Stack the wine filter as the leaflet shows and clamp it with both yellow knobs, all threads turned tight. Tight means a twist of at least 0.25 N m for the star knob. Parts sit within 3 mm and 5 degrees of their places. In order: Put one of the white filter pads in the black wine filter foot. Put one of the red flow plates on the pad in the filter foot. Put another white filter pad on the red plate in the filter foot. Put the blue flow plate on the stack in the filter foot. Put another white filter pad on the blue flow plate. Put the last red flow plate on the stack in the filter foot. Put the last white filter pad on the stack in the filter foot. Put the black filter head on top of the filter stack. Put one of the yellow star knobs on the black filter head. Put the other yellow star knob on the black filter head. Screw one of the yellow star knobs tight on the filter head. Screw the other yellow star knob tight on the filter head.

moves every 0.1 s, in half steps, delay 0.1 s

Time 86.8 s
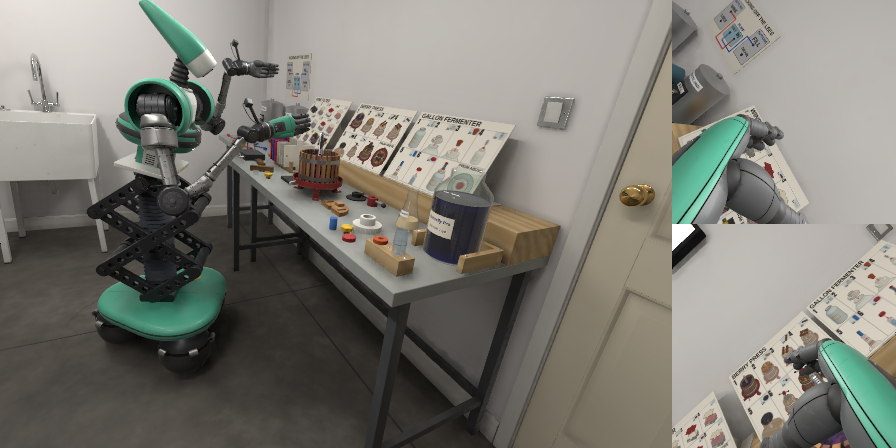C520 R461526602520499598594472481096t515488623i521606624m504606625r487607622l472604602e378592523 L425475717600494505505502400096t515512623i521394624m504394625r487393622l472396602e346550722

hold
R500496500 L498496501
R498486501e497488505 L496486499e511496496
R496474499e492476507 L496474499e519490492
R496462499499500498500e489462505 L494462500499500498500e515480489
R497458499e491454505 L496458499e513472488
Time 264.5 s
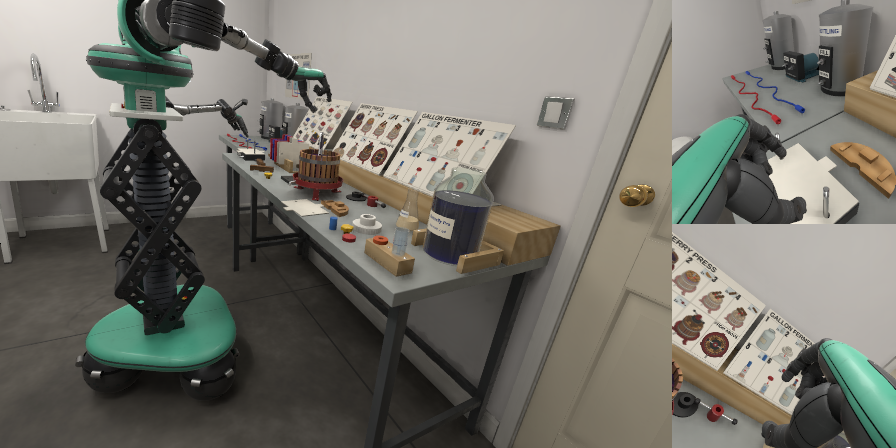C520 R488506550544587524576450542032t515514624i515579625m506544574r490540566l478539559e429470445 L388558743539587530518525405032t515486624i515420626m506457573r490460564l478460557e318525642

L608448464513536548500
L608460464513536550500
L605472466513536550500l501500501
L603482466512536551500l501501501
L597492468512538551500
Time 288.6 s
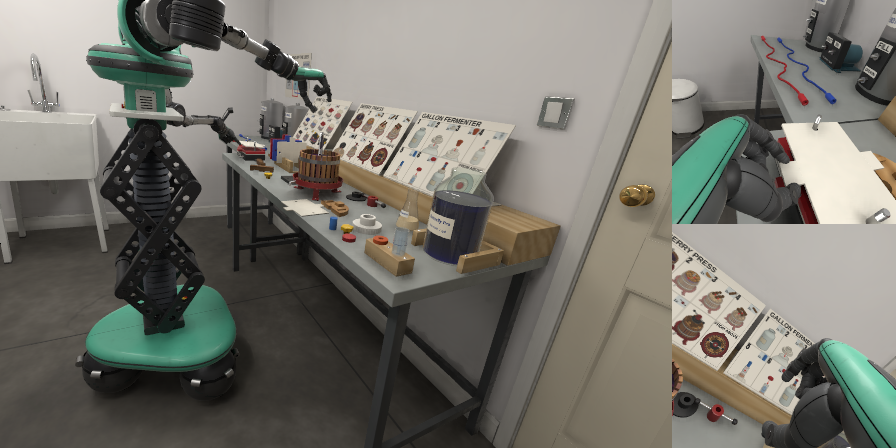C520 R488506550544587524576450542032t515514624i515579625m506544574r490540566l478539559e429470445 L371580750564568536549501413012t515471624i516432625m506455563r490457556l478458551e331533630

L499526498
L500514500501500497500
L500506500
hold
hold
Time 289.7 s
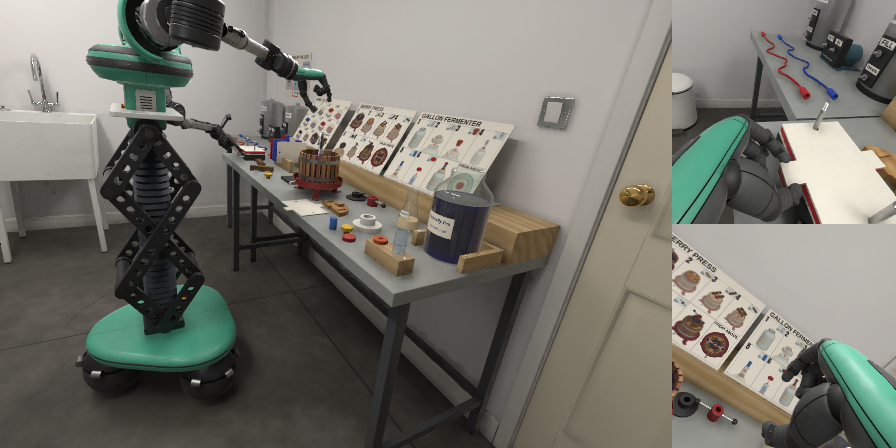C520 R488506549544587524576450542032t515514624i515579625m506544574r490540566l478539559e429470445 L371585749565566538549502413015t516473624i516431625m506455563r490457556l478458551e331533631

L506472498502504508500t500502500i500498500
L513452494505510515500t500507500i500495500m500501502r500501501l500501501
L524434490505514522500t500512500i500489500m500501505r500502504l500501504e483504493
L540418486507520529500i499492500m500500506l500501503e483500499
L553408482509526537500i499497500m500500506r500501506l501501506
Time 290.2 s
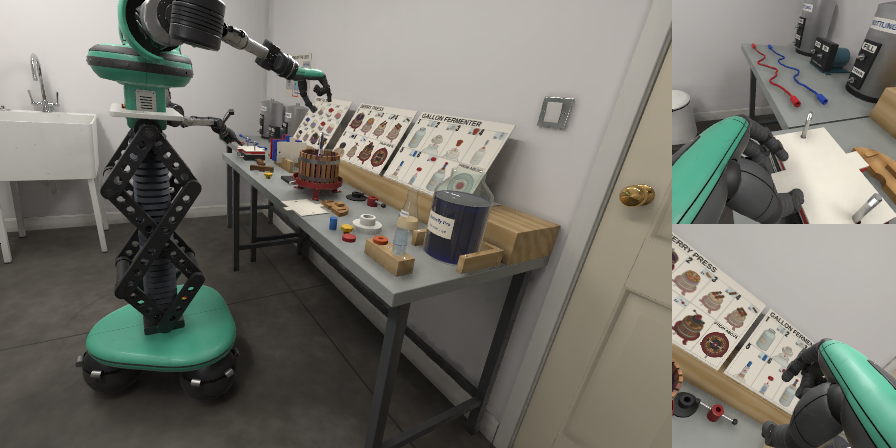C520 R488506550544587524576450542032t515514624i515579625m506544574r490540566l478539559e429471445 L375574748559573535541510409028t516482624i516422625m506456566r490459559l478460554e328534629

L569408479511530543500m500500505r500501505
L581416477512532546500m500501505r500500504l501501504
L592428478513534548500r500500502
L599442476513534548500r500500502
L601458475513534548500
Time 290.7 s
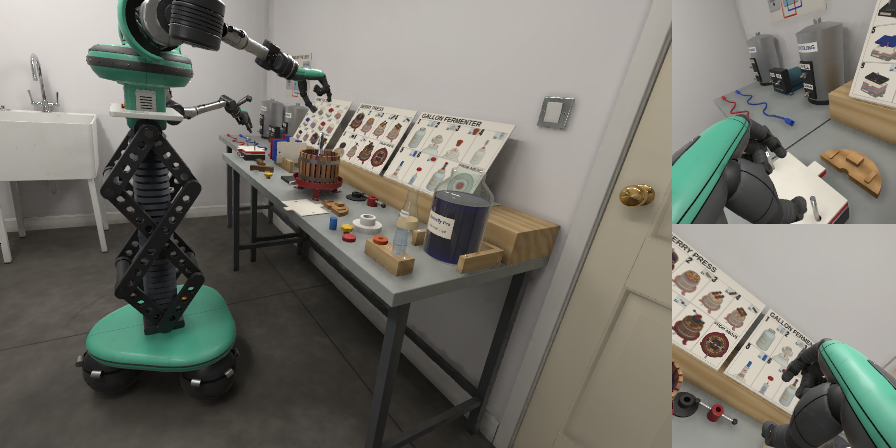C520 R488506549544587524576450542032t515514624i515579625m506544574r490540566l478539559e429470445 L394553742534589531505531405032t515486624i515421625m506456574r490460565l479461559e331530637

L601468475513534550500i500499500
L597480476513536550500
L593490477513536550500
L587498477513534550500
L583502477513534550500
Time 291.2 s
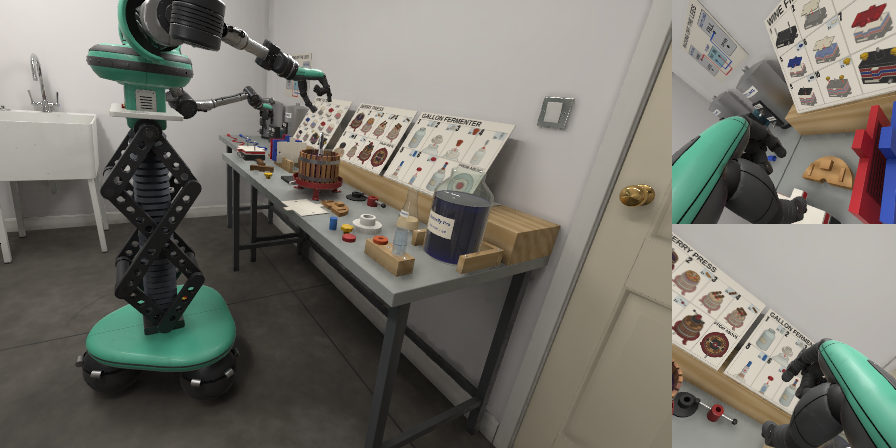C520 R488506550544587524576450542032t515514624i515579625m506544574r490540566l478539559e429470445 L419547736500593537459534416032t515486624i515420625m506456574r490460566l479461559e344522646

L577508478513534548500
L569512481513534548500
L559516482512534546500
L551518482512532545500
L539518484510528539500
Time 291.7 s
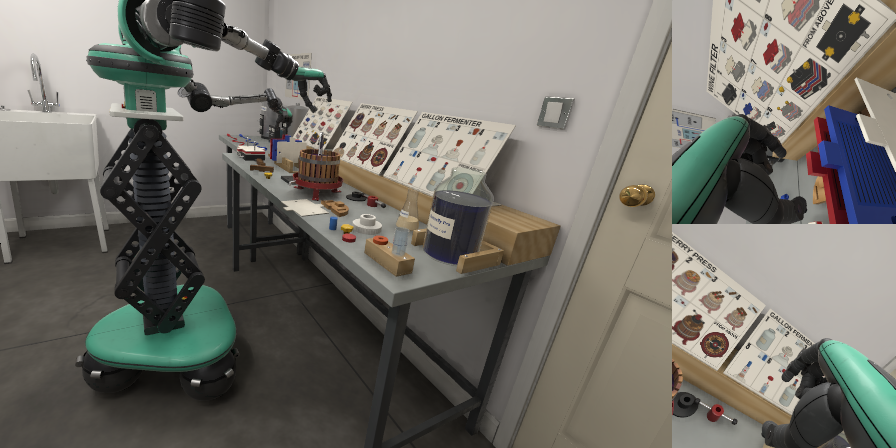C520 R488506550544587524576450542032t515514624i515579625m506544574r490540566l478539559e429470445 L438550731471579554421513440032t515486624i515420625m506456574r490460566l479461559e358514649

L527516487509522531500
L519512492506516521500
L511506496504512513500
L505504496
L501502497501502502500
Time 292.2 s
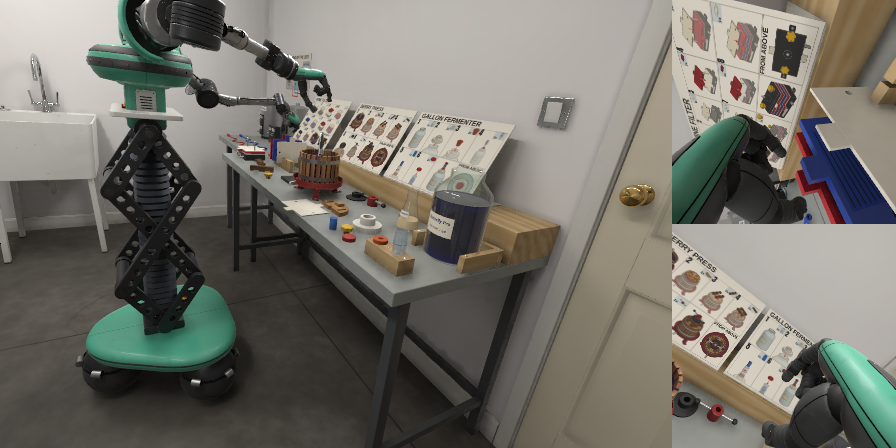C520 R488506550544587524576450542032t515514624i515579625m506544574r490540566l478539559e429470445 L442552729465570563412500452032t515486624i515420625m506456574r490460566l479461559e363511649

hold
hold
L500506500t499495500i500505500
L500512500
L500520500498500501500t500495500i500505500
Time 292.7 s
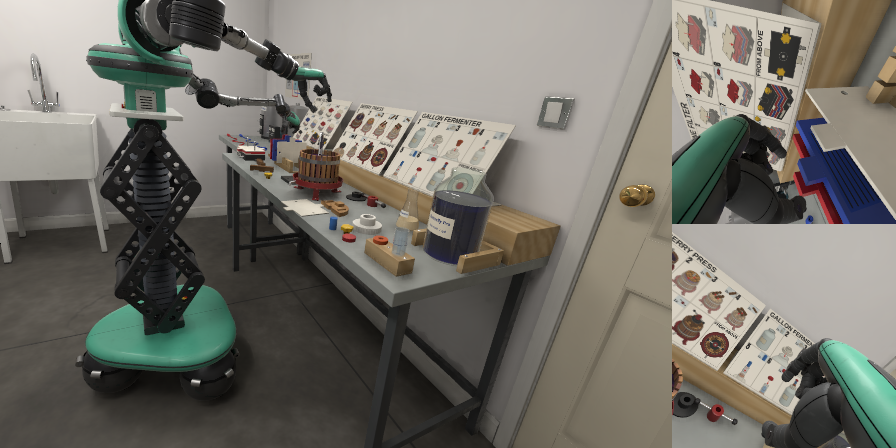C520 R488506550544587524576450542032t515514624i515579625m506544574r490540566l478539559e429470445 L442554729465569563412500452027t515482624i515424625m506456574r490460566l479461559e363512648

L498526501t500496500i500505500
L498528501t500496500i500505500
L498526501t500496500i500505500
L500518500t500496500i500505500
L500514500t500496500i500506500
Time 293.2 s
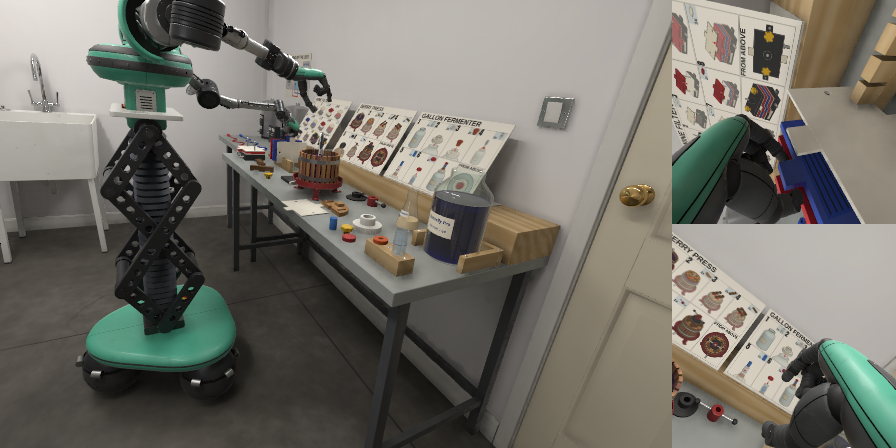C520 R488506550544587524576450542032t515514624i515579625m506544574r490540566l478539559e429470445 L442560729465570562412499452018t515477624i515430626m506456574r490460566l479461559e365512647

Lt500496500i500501500
Lt500495500
Lt501493499i501509498
Lt503480494i504524492m500500497r500500497l500500498
Lt504468487i506536485l500500497
Lt505465484i507537482m500500497r500500497
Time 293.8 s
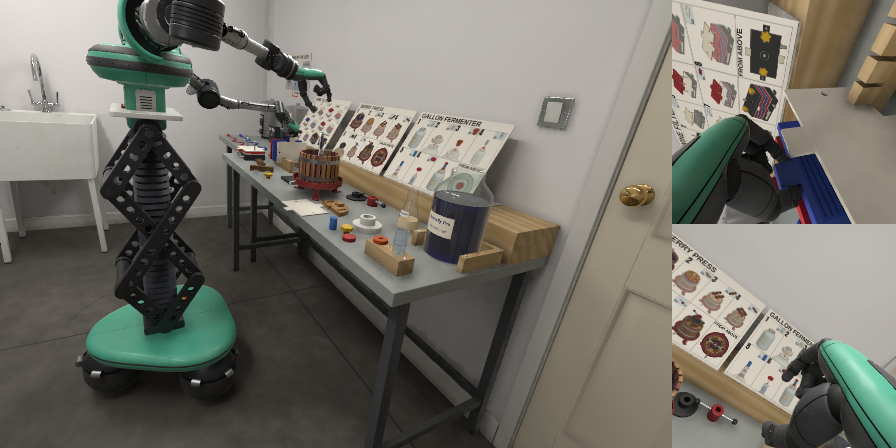C520 R488506549544587524576450542032t515514624i515579625m506544574r490540566l478539559e429470445 L442561729465570563412499452012t515473624i516434625m506456571r490460563l479461557e365512647

Lt504464484i506537482m500500497r500500497l501499497
Lm500500497r500500497
Lm500500497r500500497l501499498
Lm500500497r500500497l500500498
hold
L500496500m500500497r499499497l500500498
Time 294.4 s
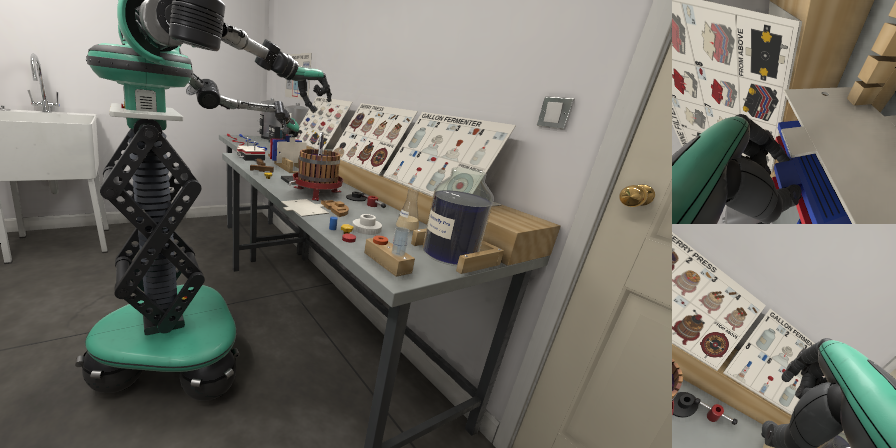C520 R488506549544587524576450542032t515514624i515579625m506544574r490540566l478539559e429470445 L442561729465570563412500452012t515472624i516434625m506456567r491460559l479460553e365512647

L498484501
L498468501
L497450499t504468487i505534485m500499498r500499499l500499499
L490432495499498498500t503475492i503527490m500499498r500499499
L482420491499496496500t502477492i503526491l500499499
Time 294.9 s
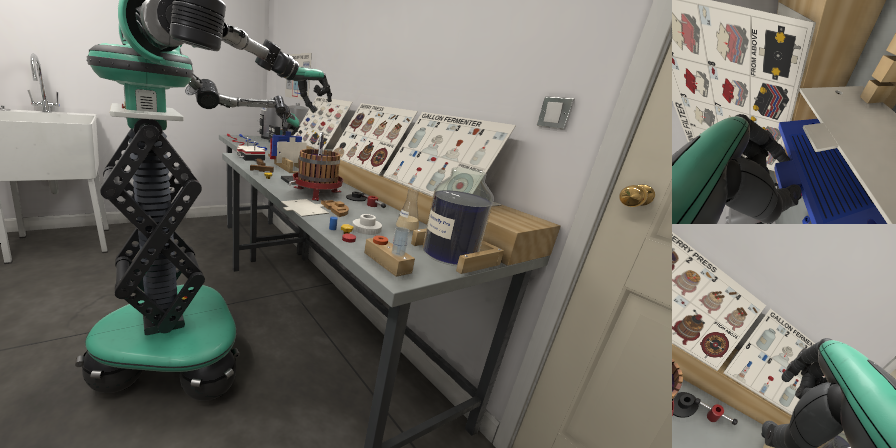C520 R488506550544587524576450542032t515514624i515579625m506544574r490540566l478539559e429470445 L441551729465570562413500452013t515472624i515434625m506455563r490459556l478459551e362512649

L473414487497492490500t503473490i506529488r500498499l500499499
L462410487495488485500t503469488i506532486
L447414485494484479500t503466486i507535484
L436420482492478473500t503464484i507537482
L426432483489474466500
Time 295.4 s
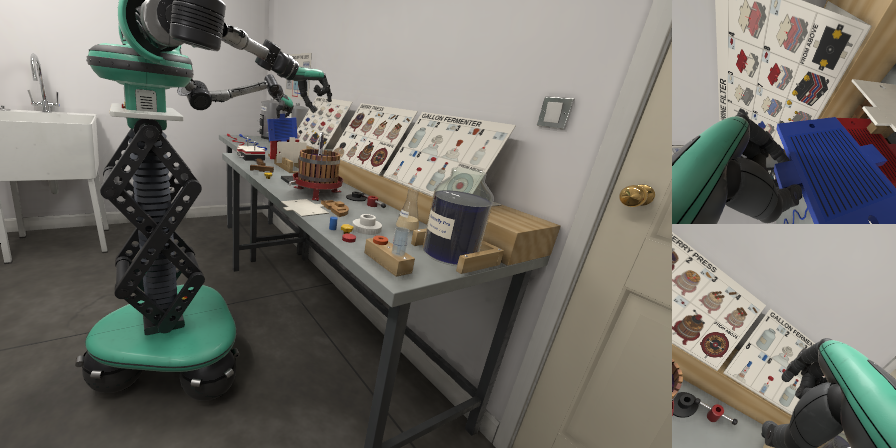C520 R488506550544587524576450542032t515514624i515579625m506544574r490540566l478539559e429470445 L429527724472580553422513439012t515472624i516434625m506455563r490457556l478458551e350515651

L421444487488470462500e443520499
L416458492488468462500
L413472497488468462500
L410488501488470460500
L407500504488470460500
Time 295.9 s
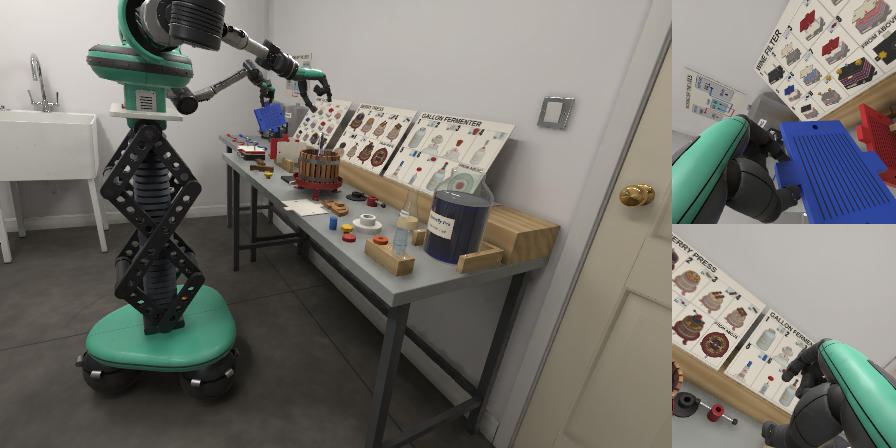C520 R488506550544587524576450542032t515514624i515579625m506544574r490540566l478539559e429470445 L409520722489591540446529421012t514472624i516434626m506455563r490457556l478458551e335522648

L408512506488468460500
L408522507490468461500t506465485
L411532511490468461500
L412540514488470460500
L417546517488470460500
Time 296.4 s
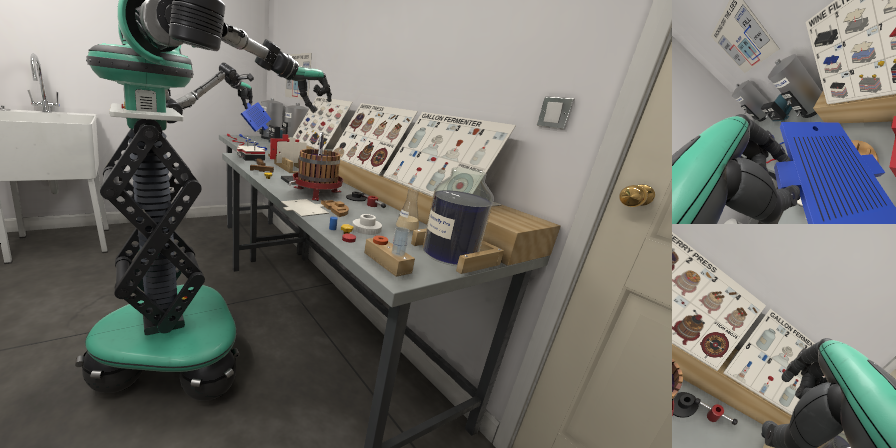C520 R488506550544587524576450542032t515514624i515579625m506544574r490540566l478539559e429470445 L386527724515594530483533407012t513472624i516434626m506455563r490457556l478458551e324532633

L420550518488470462500
L424554517488470462500t507465484
L426556519490470459500
L431560521490468459500e486510460
L434564523490470461500e471502473
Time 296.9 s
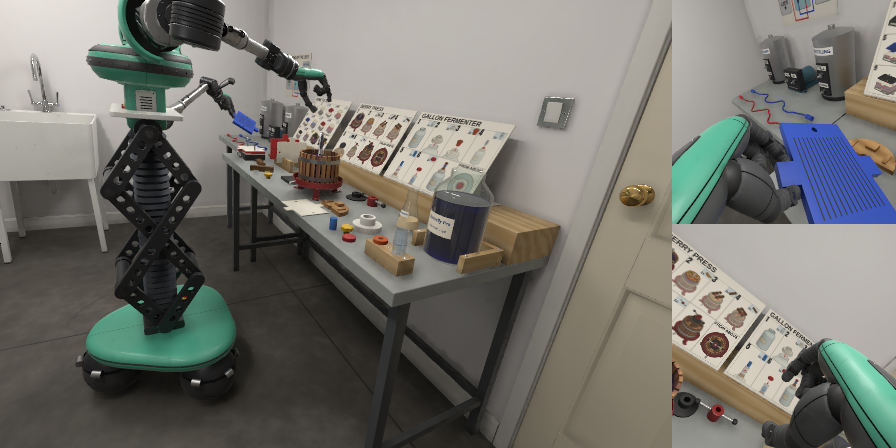C520 R488506550544587524576450542032t515514624i515579625m506544574r490540566l478539559e429470445 L367541729541587528520522404012t514472624i516434626m506455563r490457556l478458551e322537619

L439564525490472461500e467498481
L447560525491472463500e479498488
L456552522491476469500e486498494
L467544516492482475500e485498498
L477530513497486482500e492500500
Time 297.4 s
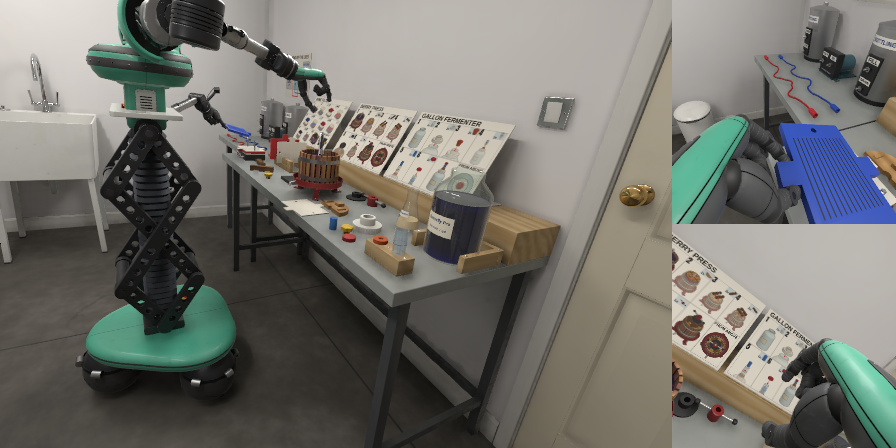C520 R488506550544587524576450542032t515514624i515579625m506544574r490540566l478539559e429470445 L354557735559574532545503411012t514472624i516434626m506455563r490457556l478458551e315536617

L486520509498490488500t507465485
L493508504
L498502501499498498500
L500498500
hold
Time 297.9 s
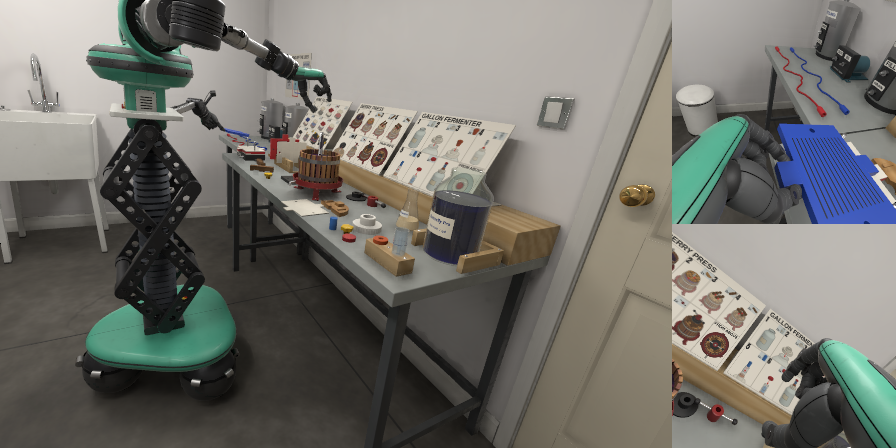C520 R488506550544587524576450542032t515514624i515579625m506544574r490540566l478539559e429471445 L352559737561571534549499413012t516472624i516434626m506455563r490457556l478458551e316536617

L503498501
L512500511502500499500
L522502525
L538506534504500499500
L548508540504500501500
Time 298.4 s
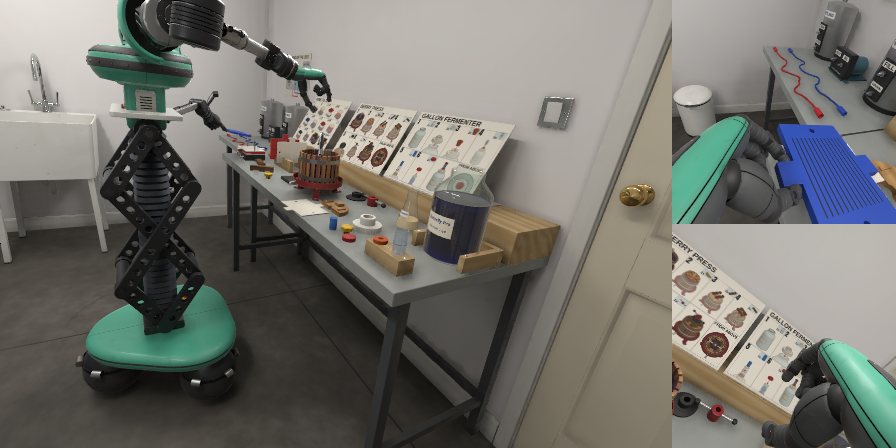C520 R488506550544587524576450542032t515514624i515579625m506544574r490540566l478539559e429471445 L357560741562570535549500413013t516472624i516434626m506455563r490457556l478458551e320536621

L554510538
L554510532
L548510525
L538512522
L526510515
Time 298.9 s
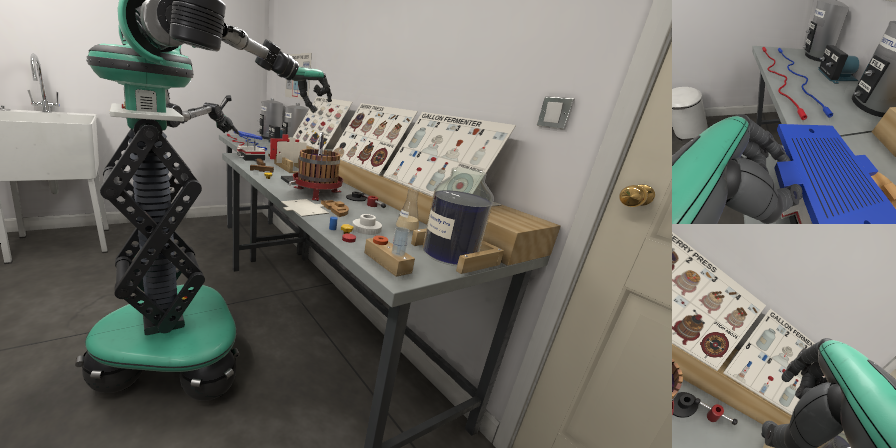C520 R488506550544587524576450542032t515514624i515579625m506544574r490540566l478539559e429471445 L370564750561571536549502413013t516472624i516434626m506455563r490457556l478458551e330534629

L515506508
L508502504
hold
hold
hold
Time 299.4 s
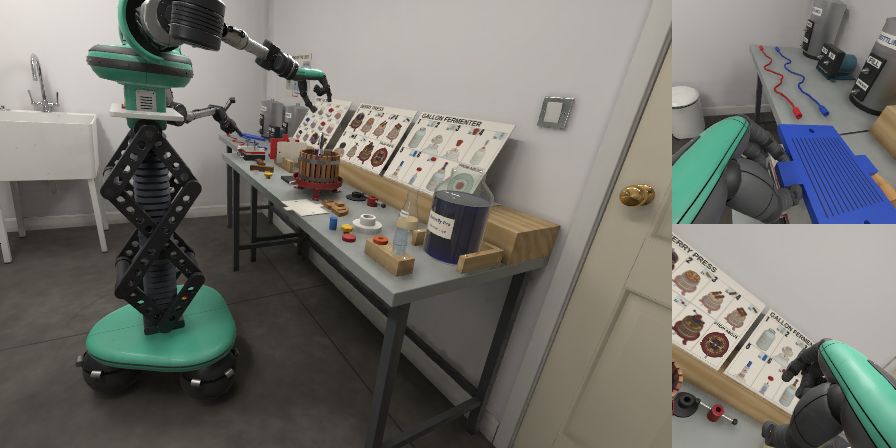C520 R488506550544587524576450542032t515514624i515579625m506544574r490540566l478539559e429471445 L373565751561571536549502413013t516472624i516434626m506455563r490457556l478458551e332533630

L497502499501500497500
L497504499
L497508499
L499508498
L499510498
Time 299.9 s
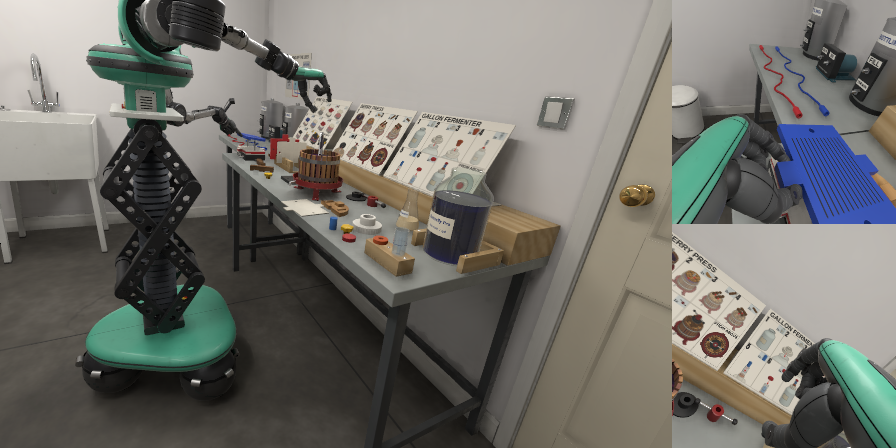C520 R488506550544587524576450542032t515514624i515579625m506544574r490540566l478539559e429471445 L372567751562570536549502413013t516472624i516434626m506455563r490457556l478458551e332534630

L497510499
L497512499
L497514499
L497512499
L497508499
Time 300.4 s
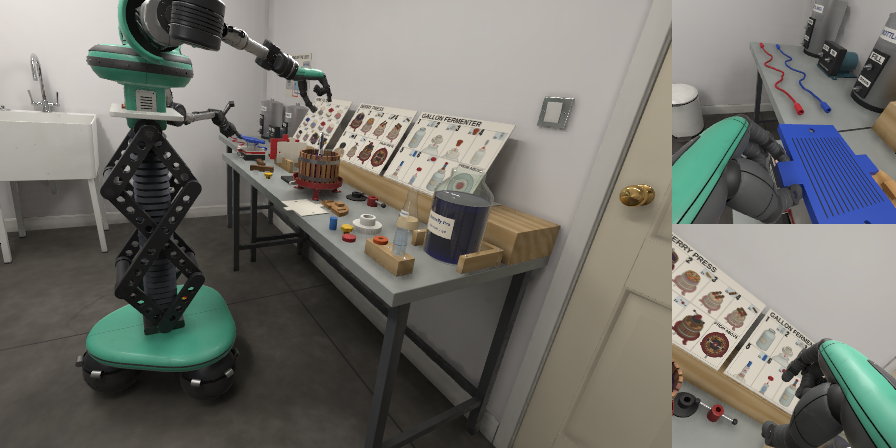C520 R488506550544587524576450542032t515514624i515579625m506544574r490540566l478539559e429471445 L372570751562570536549502413013t516473624i516434626m506455563r490457556l478458551e332534630

L499504498
hold
hold
hold
L498508501503500495500
L497518499506500492500
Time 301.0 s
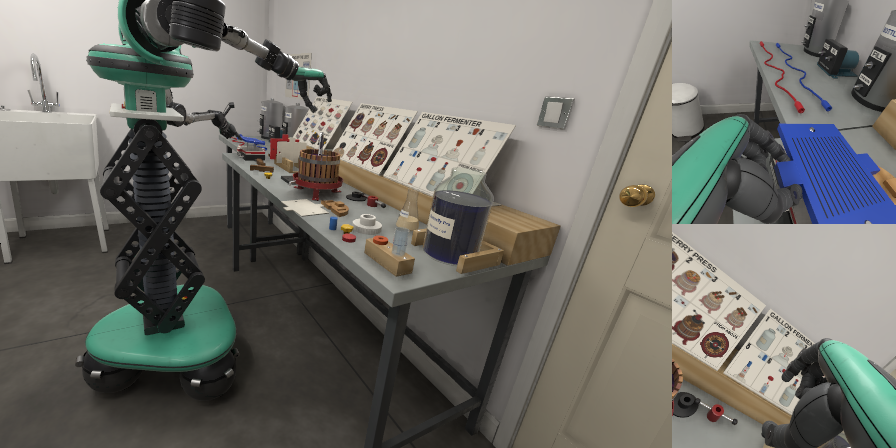C520 R488506550544587524576450542032t515514624i515579625m506544574r490540566l478539559e429471445 L372571751563569537549502413013t516473624i516434626m506455563r490457556l478458551e332534630

L497532499507500487500
L497540499508498485500t504465485
L497540499507498487500
L497534499505500490500
L498524501
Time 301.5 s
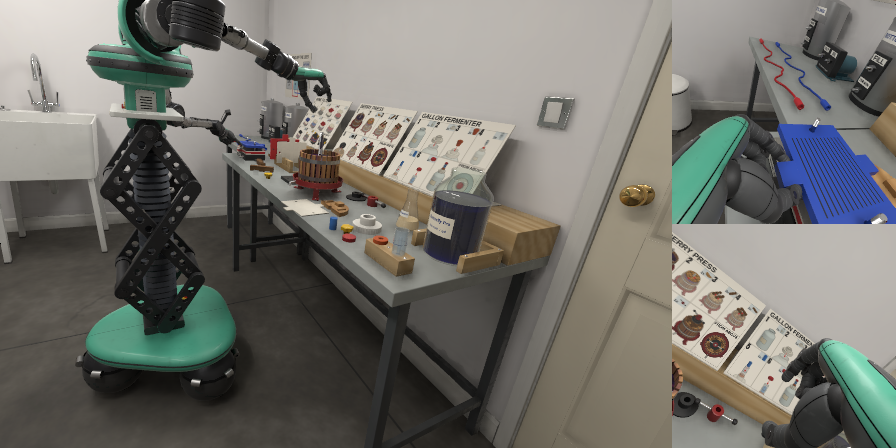C520 R488506550544587524576450542032t515514624i515579625m506544574r490540566l478539559e429471445 L372580750569561540549501413013t516472624i516434626m506455563r490457556l478458551e329533630

L498514501
hold
hold
hold
Lt502481494i503520493
Lt499500500i500501500
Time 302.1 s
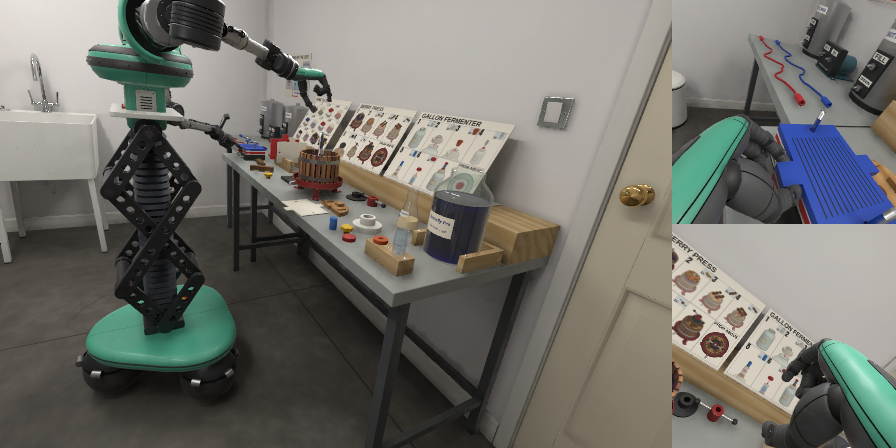C520 R488506550544587524576450542032t515514624i515579625m506544574r490540566l478539559e429471445 L372583751570559541549501413013t515473624i516434626m506455563r490457556l478458551e329533631

Lt500501500i500499500
L501498497t500501500i500498500
L503488497501502502500t500501500i500498500
L507474496502504506500t500502500i500498500
L514456491504508513500t500508500i500492500m500501504r500502504l500501503
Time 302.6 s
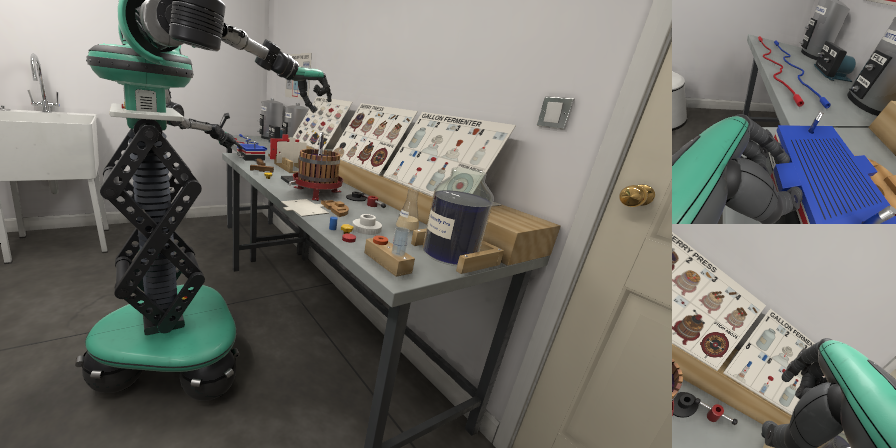C520 R488506550544587524576450542032t515514624i515579625m506544574r490540566l478539559e429471445 L372580750569560540548503412017t515476624i516431626m506455563r490457556l478458551e329534630

L522442485506510519500t501511500i500489499m500501506
L536424481508516527500t500508500i499492499m500500507r500502507l501502506e495506485
L549414475508520533500t500504500m500500506l500501503e491502492
L564414470510524539500m500500505l501502503
L577422466510526541500m500500504r500500502l501501503
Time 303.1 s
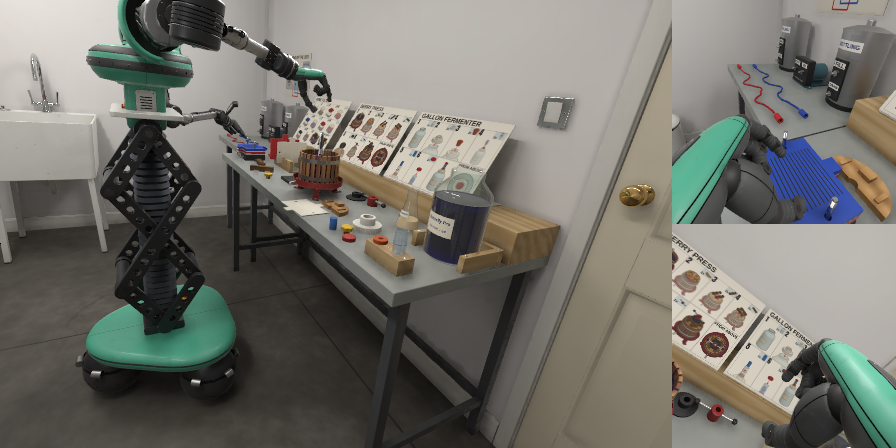C520 R488506550544587524576450542032t515514624i515579625m506544574r490540566l478539559e429470445 L383561744557574535531520407032t515486624i515421625m506456572r490459563l478461556e329535627

L589432462512528545500r500500502
L596444460512530546500r500500502
L600454459513530548500l500500501
L600464459513530548500
L598474459511532549500
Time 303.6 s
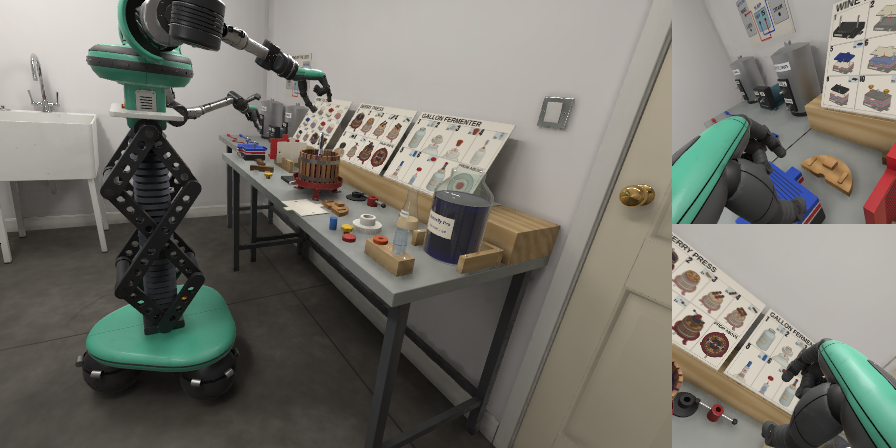C520 R488506550544587524576450542032t515514624i515579625m506544574r490540566l478539559e429471445 L410547732526590534488538408032t515486624i515421625m506456574r490459566l479461559e335532633

L595482460511532549500
L591490462513530548500
L587496465513530548500
L582500466513532548500
L576504468513532548500
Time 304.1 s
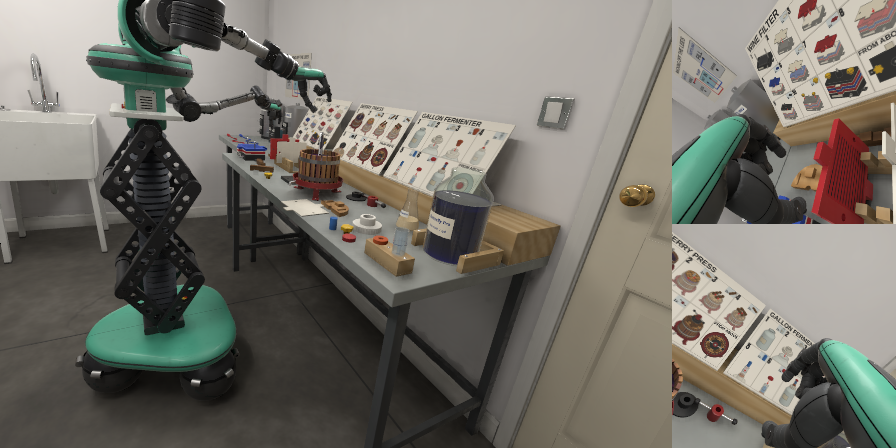C520 R488506550544587524576450542032t515514624i515579625m506544574r490540566l478539559e429471445 L430545724497591541450534420032t515486624i515421625m506456574r490459566l479461559e348525641

L570510470513530548500
L565512472512530546500
L557514474512530545500
L547516477512528545500
L536516482510524539500
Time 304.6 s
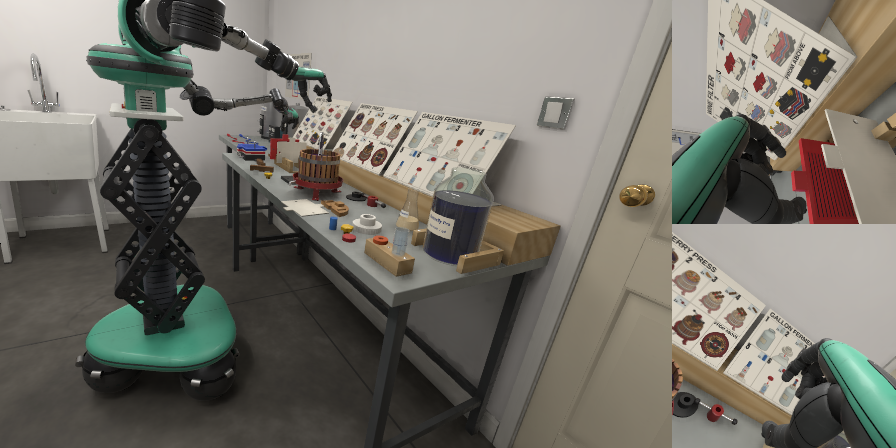C520 R488506550544587524576450542032t515514624i515579625m506544574r490540566l478539559e429471445 L445548717472578556420513441032t515486624i515421625m506456574r490459566l479461559e362518643

L529514485507520529500
L518510490504514520500
L511506495504510513500
L505504496
hold
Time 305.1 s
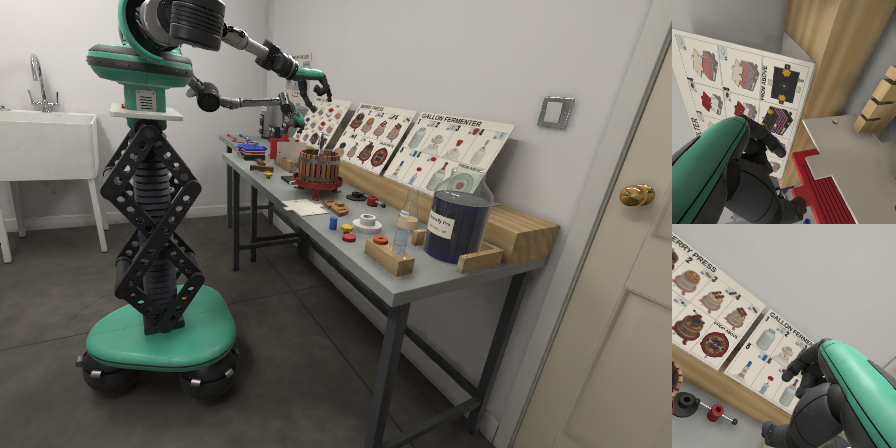C520 R488506550544587524576450542032t515514624i515579625m506544574r490540566l478539559e429470445 L450550715465569563412500452032t515486624i515421625m506456574r490459566l479461559e367515643

hold
hold
L500510500498500501500t500497500i500503500
L503520501t500495500i500505500
L503530501t500495500
L500534500500498500500t500496500i500504500
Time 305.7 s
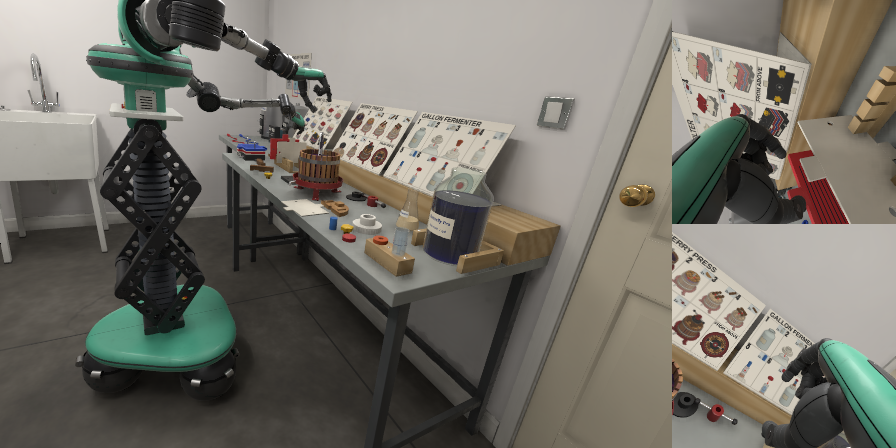C520 R488506550544587524576450542032t515514624i515579625m506544574r490540566l478539559e429470445 L450553715465570563412499452027t515483624i515424625m506456574r490459566l479461559e367515642

L500530500t500496500i500504500
L502520499t500496500i500504500
Lt500496500i500504500
Lt500496500i500504500
L498500501t500496500i500504500
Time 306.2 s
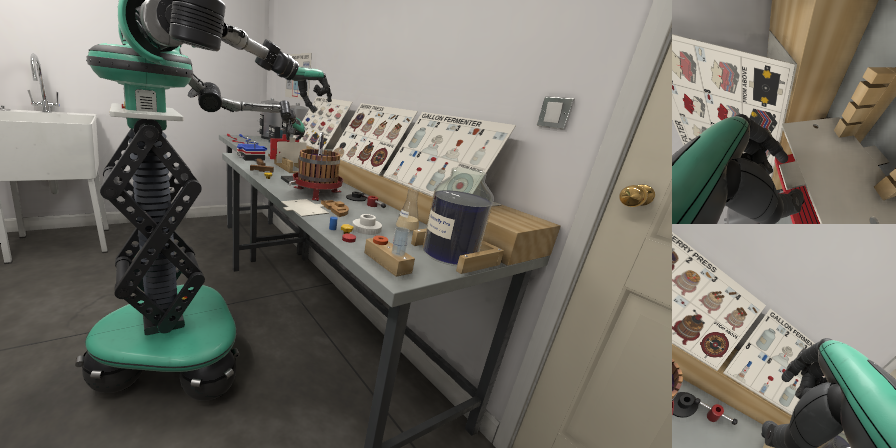C520 R488506550544587524576450542032t515514624i515579625m506544574r490540566l478539559e429470445 L450559715465570562413499451019t515477624i515430625m507456574r490459566l479461559e369515641

Lt500496500i500504500
Lt500496500i500501500
Lt500495499i501505499
Lt502482495i503518495m500500497r500500498l500499498
Lt503471489i505529489r500500497l501500497
Lt503469487i505531487m500500497l501500497
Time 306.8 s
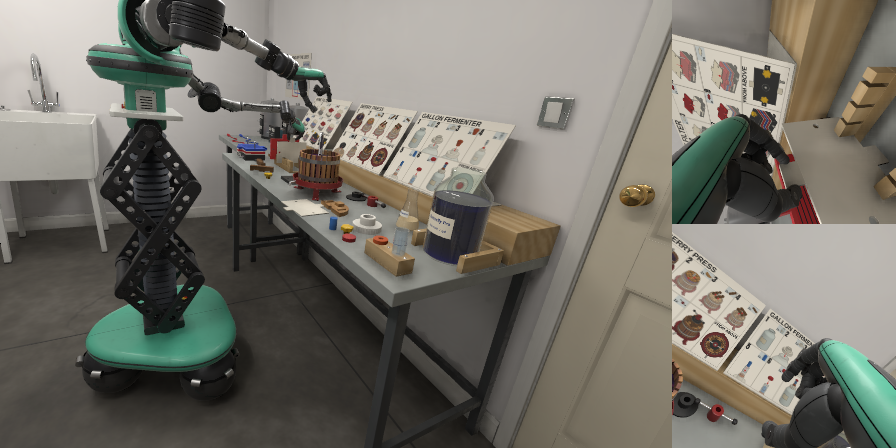C520 R488506550544587524576450542032t515514624i515579625m506544574r490540566l478539559e429470445 L450559715465570562413499451012t516472624i517433625m507456572r490459564l479461558e368515641

Lt503468487i503532486m500500497r500500497l501499497
Lm500500497r500500497l500500498
Lm500500497l500500498
L500498500m500500497r500500497l500500498
L500492500
